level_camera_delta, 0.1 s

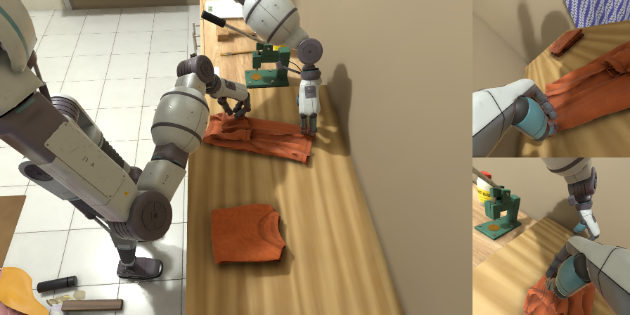R -11 873 866, -2 100 10, 99 1 13, 0, tips 22 48 152, 30 68 154, 6 68 153. L 240 899 813, 11 99 -5, -3 5 100, 6, tips 21 -44 153, 30 -71 155, 5 -71 155. Base. Camera 922, 0 80 60, 100 0 0

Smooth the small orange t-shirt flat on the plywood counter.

R498510503501498500504t500497501i500503501m500502500 L500504501500500500502t500500501i501498500m500500500 B500500500
